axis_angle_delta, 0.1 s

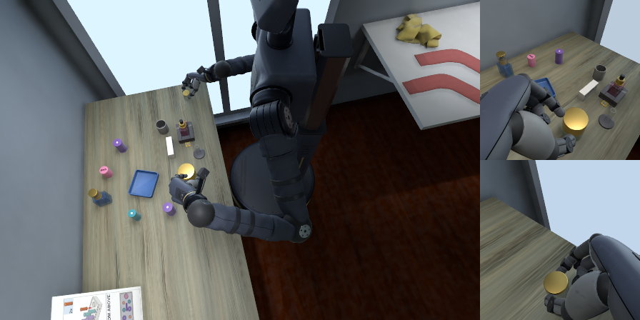R 432 -163 54, 50 46 -73, 68 -74 0, 15, tips 15 26 124, 15 69 125, 6 44 66, -10 40 58, -21 40 53. L 325 330 235, -14 -61 -78, -97 22 0, 15, tips 15 -26 124, 15 -68 126, 6 -44 74, -10 -40 66, -21 -39 59. Base. Camera 120 673 1107, 5 -43 -90, -100 -4 -3

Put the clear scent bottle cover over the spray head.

right position: 0.0 1.8 3.6; rotation: -0.01 0.00 1.00 9.6; gripper: 0.1; thumb: 0.1 1.3 -0.3; index: 0.1 -1.1 -0.2; middle: 0.0 0.0 -0.2; ring: 0.0 0.1 -0.1; little: 0.0 0.1 -0.1
left position: 0.0 0.0 0.0; gripper: 1.5; thumb: 0.0 0.0 0.0; index: 0.0 0.0 0.0; middle: 0.0 0.0 0.0; little: 0.0 0.0 0.0
base: 0.0 0.0 0.0
